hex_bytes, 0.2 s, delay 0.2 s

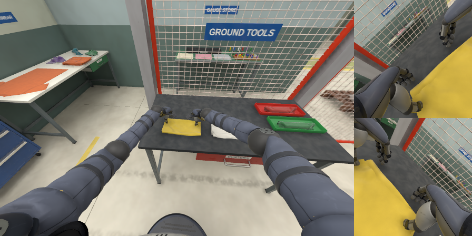R 129 632 606, -2 99 13, -18 -14 97, 56, tips 15 11 124, 21 82 126, 4 82 125, -12 83 122, -28 85 109. L -64 633 629, 5 99 13, -30 14 -94, 57, tips 15 -11 124, 21 -83 125, 4 -82 125, -12 -83 122, -28 -85 110. Base. Head 5 45. Camera 1510, 0 71 71, 100 0 0

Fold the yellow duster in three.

80A7EC7CF81B80380F6978008008008008008008008008008008008008008008008098157CA7E68067F1681800800800800800800800800800800800800800800800800800800800800
